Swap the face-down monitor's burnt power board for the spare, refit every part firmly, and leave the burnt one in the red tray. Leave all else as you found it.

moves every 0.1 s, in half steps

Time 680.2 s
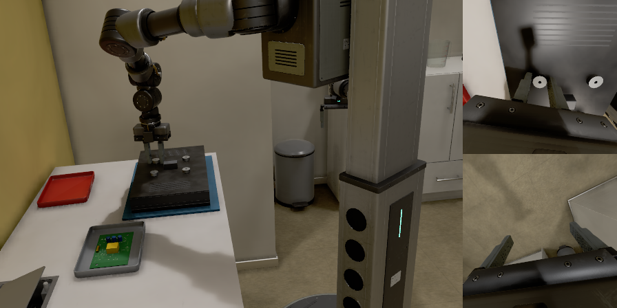C522 R599658702500600500401500513110e608609626 L428645602500600500598500479032e426534556

L500498500500616500500e500500500
L500500500500616500500e500502500
L500500500500616500500e500502500
L500500500500610500500
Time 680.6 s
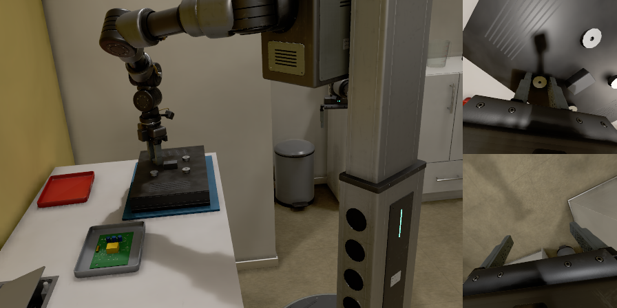C522 R599658702500600500401500513110e608609626 L428645602500600500555500416032e426534556

L500500500500572500500
L500500500500534500500
hold
hold
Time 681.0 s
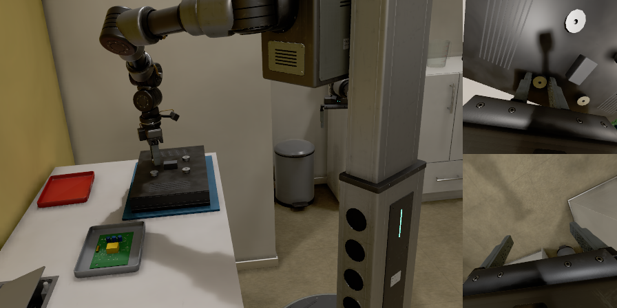C522 R599658702500600500401500513110e608609626 L428645602500600500534500406032e426533557

hold
L500498500500476500488
L500498500500450500500
L500500500500416500500
